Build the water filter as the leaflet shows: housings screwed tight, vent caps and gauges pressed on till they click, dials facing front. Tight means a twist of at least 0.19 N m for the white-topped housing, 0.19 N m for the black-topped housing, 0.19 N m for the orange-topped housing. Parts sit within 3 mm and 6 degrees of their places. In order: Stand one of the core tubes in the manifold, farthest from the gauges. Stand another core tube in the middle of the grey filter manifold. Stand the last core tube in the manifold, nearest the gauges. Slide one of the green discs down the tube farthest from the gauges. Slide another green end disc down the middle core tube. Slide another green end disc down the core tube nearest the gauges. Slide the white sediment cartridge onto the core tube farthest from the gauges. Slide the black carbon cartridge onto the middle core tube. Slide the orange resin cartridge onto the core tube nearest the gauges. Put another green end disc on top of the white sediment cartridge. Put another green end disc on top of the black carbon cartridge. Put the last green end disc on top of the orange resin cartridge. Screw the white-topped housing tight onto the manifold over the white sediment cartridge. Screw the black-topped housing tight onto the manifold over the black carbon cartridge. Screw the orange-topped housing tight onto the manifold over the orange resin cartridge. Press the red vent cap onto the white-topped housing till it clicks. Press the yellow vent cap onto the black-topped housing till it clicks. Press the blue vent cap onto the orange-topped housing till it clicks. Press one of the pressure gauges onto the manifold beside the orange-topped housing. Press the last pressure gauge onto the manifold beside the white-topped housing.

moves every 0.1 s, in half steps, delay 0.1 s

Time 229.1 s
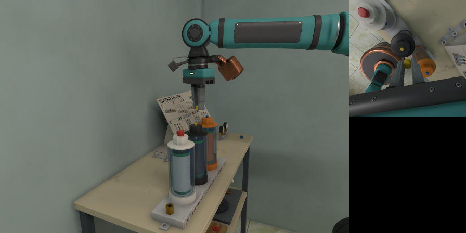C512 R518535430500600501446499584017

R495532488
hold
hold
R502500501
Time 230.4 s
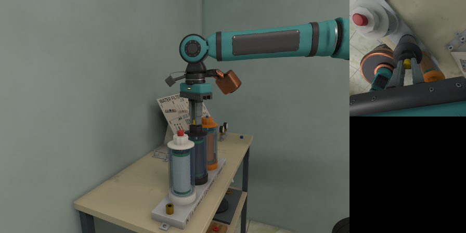C512 R516546427500600500446500584017

hold
R502506501
R502500501
R502496501
R502492501
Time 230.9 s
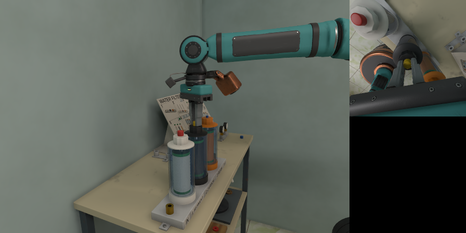C512 R516546427500600500446500584017

R502490501
hold
hold
R502490501500500500513
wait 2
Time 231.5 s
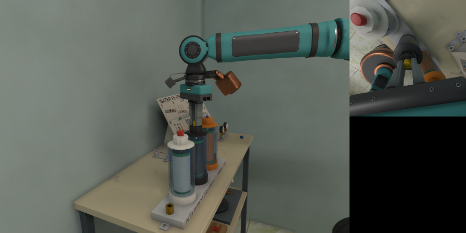C512 R516546427500600500446500584027

hold
R502496499
R502480499
R504462501
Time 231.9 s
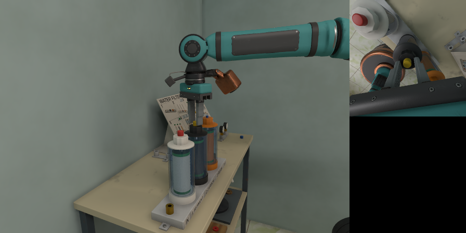C512 R516545427501600500446500584030

R513444514
R523436534500500500503
R545452567
R563478598
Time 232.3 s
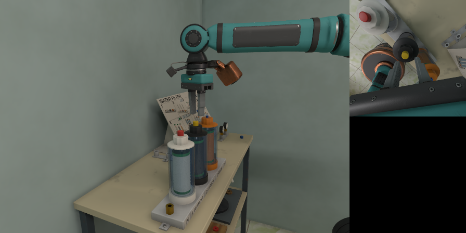C512 R518536430501600500446500584033

R577506621502498501500
R584526631
R586538634502498501500
R587544636
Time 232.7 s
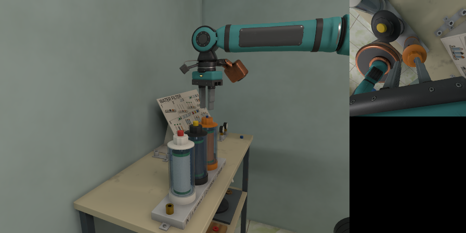C512 R529537449500600500445500584033

R587546636
R587546636
R588546634
R585546636
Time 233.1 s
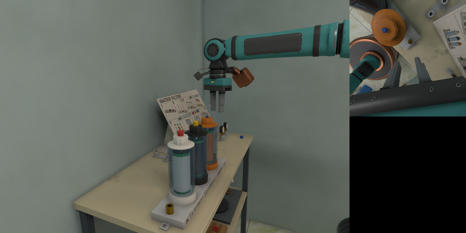C512 R542545471500600499445501584033

R587546636502498499500
R587548636
R587548636
R586546634
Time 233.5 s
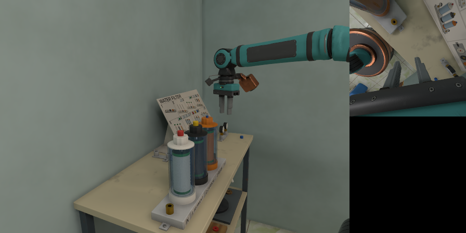C512 R556553494500600499444501583033

R585546636
R585546636
R587546636502498499500
R588548634
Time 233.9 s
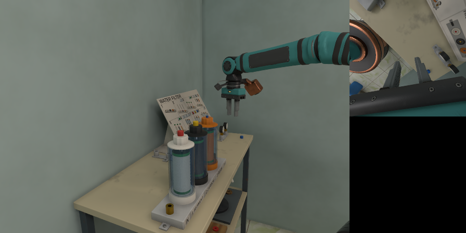C512 R569560516500600499444501583033

R586550634
R582558631
R575576620
R565596605
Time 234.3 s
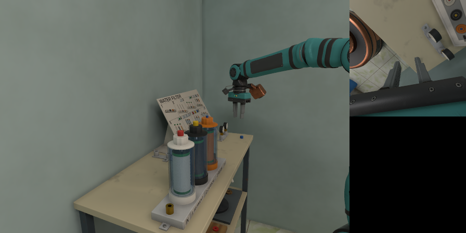C512 R583569537500600499444500583033

R551610575
R533610549
R518590524
R508564509
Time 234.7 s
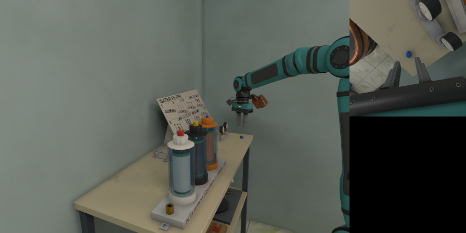C512 R590586550500600499443501582033

R503536503
hold
R501504498
hold
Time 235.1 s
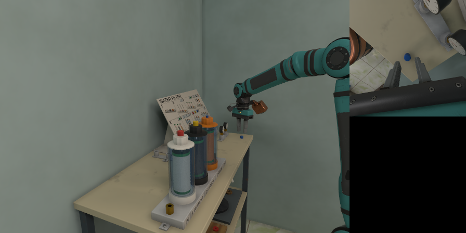C512 R591593551500600500444500583033

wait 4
R499496496
hold
hold
hold
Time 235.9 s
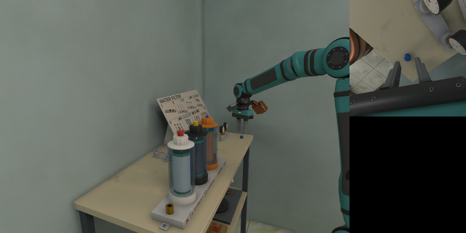C512 R591593551500600500444500583033

R499498498
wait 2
R501514498
R501532498
R501544498
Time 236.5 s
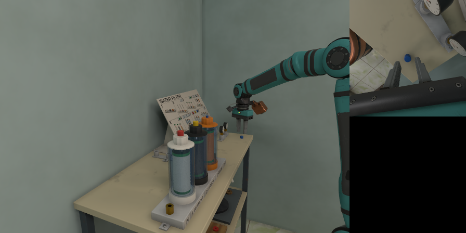C512 R591594551500600500444500583033

R501544496
R501530496
R501516498500500500467
hold
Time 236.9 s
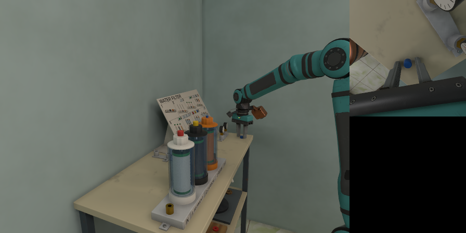C512 R591601551500600500444500583018

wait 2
R499496498
R499480498
R496458493
R484422470
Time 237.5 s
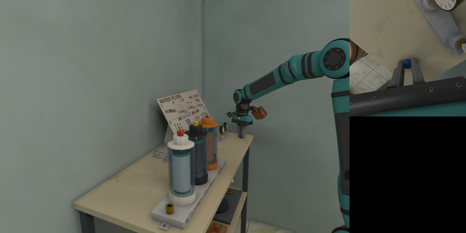C512 R591601551500600500444500583017

R468396445
R448390414
R432398392499498502500
R423412379499498502500
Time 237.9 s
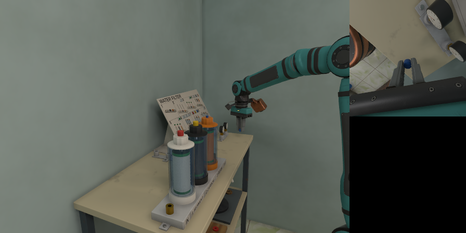C512 R586587544501600500444500583017

R418420369
R417426365
R415428364
R415428364
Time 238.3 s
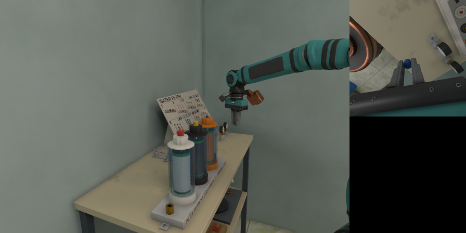C512 R574573524500600501443499582017

R415428364
R415428364
R415428364
R415428363
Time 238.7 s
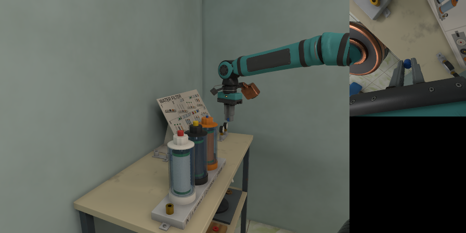C512 R560562502500600501443499582017

R415428364
R415428364
R415430364
R416430367498498501500
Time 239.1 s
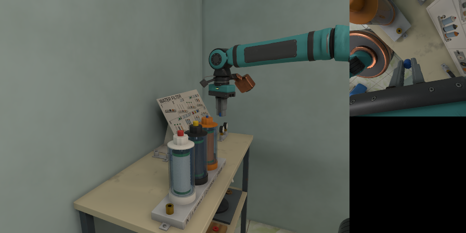C512 R546550481500600501443499582017

R421436372
R432448390
R445468411
R463492441
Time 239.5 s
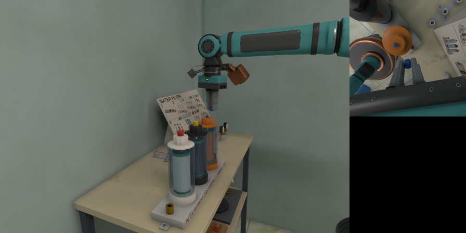C512 R533540460500600501443499582017

R479512467
R490516485
hold
hold
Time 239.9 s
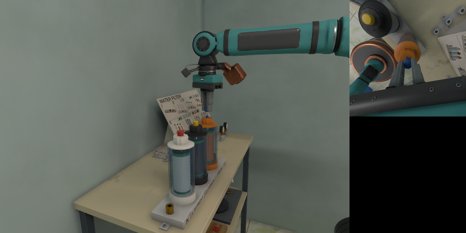C512 R528540453500600500442500582017

R502500499
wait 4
R504498501
hold
hold
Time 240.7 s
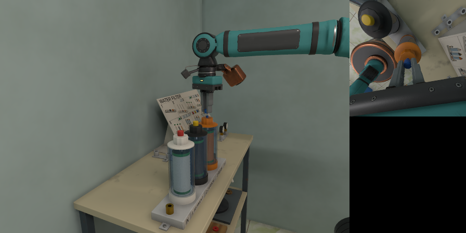C512 R528541452500600500442500582017

hold
hold
R504502499
R504508499
R504518499
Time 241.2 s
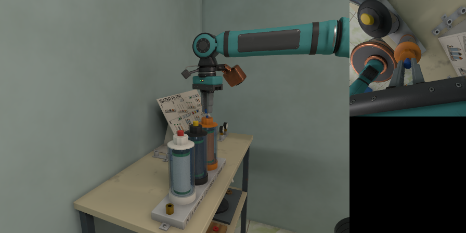C512 R529541453500600500443500582017

R502526499
R502530501
R502530501
hold
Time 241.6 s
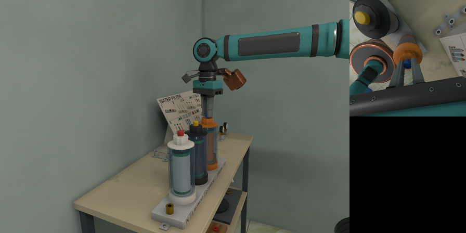C512 R529545453500600500442500582017

hold
R502510499
R502504499
R502500499
R502494499
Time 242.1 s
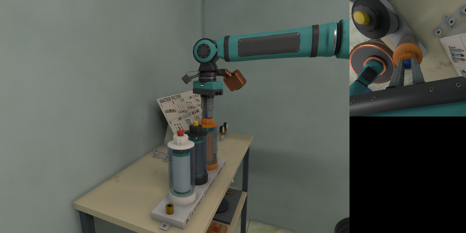C512 R529545453500600500442500582017

hold
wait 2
R504494501500500500513
hold
hold
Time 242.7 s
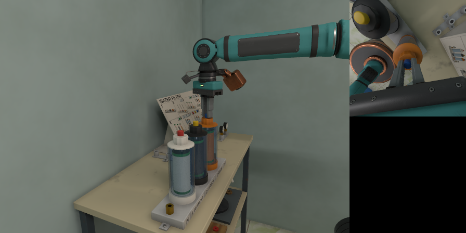C512 R529545453500600500443500582029

hold
R501490498
R501472498
R506460508502496501500
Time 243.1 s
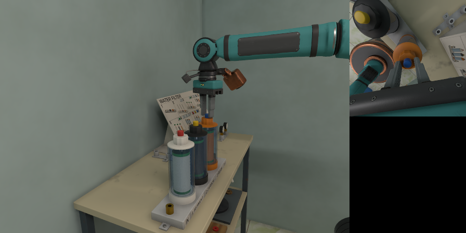C512 R529544453500600500443500582030

R513456527504488501500
R525472557506472502523
R540500591508456502500
R550524621512442503500
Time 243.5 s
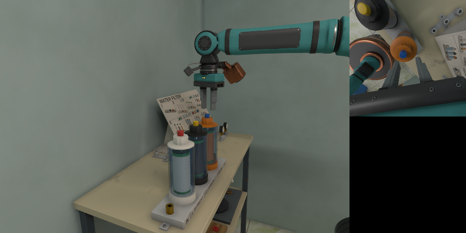C512 R531539458499600502435498576046

R559538638513434504500
R563544648515430506500
R562546650515430506500
R562548650514428508500
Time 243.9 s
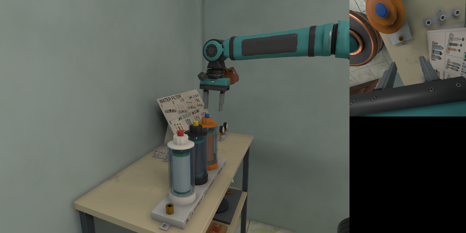C512 R539545480495600506412492548053

R562548650514428508500
R562548650514428510500
R562548650511428512500
R560548649511428514500
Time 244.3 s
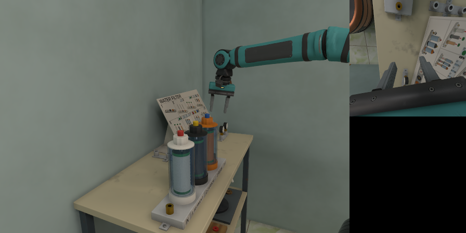C512 R550554508485599509401485503053

R561548647508428515500
R561548645506428514500
R561548645506428514500
R561546645504428516500
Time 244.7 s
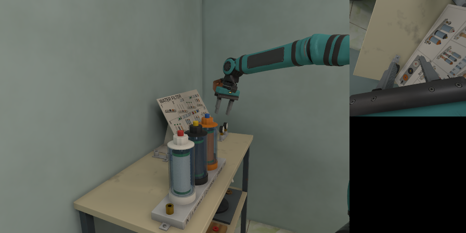C512 R558561529476597504408479467053

R560548643502428515500
R561546639502428515500
R560546635500430515500
R554544620499436512500
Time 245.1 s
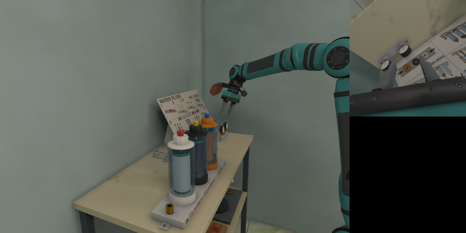C512 R568569552469595493431472434053

R542542600497446510500
R526542568498460508500
R510538536
R502530513499490502500
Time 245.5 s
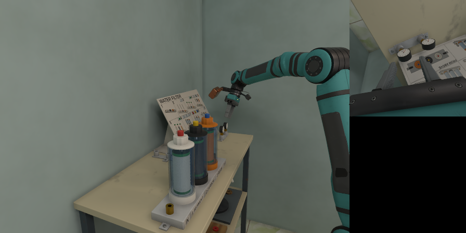C512 R574576568467593482455468417053

R498518501
R499506498500498500500
hold
hold
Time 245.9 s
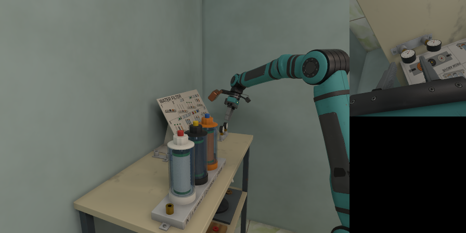C512 R574580569467592481458467416053

hold
hold
hold
R497496495
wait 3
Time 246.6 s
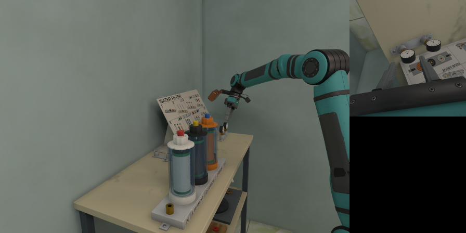C512 R574580569467592481458467416053

hold
R497508495
R492520491
R487536488
R486544485
